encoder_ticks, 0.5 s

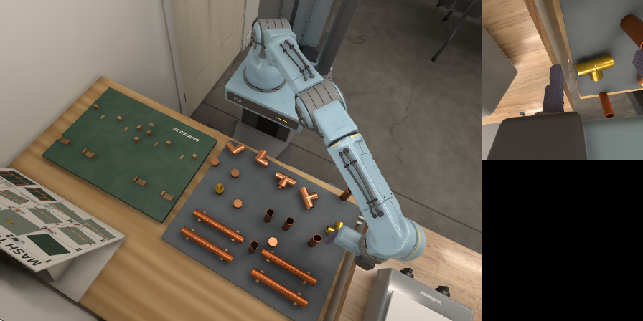R joints -37 67 25 35 -53 97 25, 577 489 105, 1 -1 -100, -6 -100 1, 72. Torso joints 536. Base. Camera 873 254 883, -45 -17 -88, -46 89 7
1628,2810,2331,2449,1443,3149,2336,72,536,0,0,2048

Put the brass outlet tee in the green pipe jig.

1668,2701,2390,2730,1473,2974,2440,72,536,0,0,2048
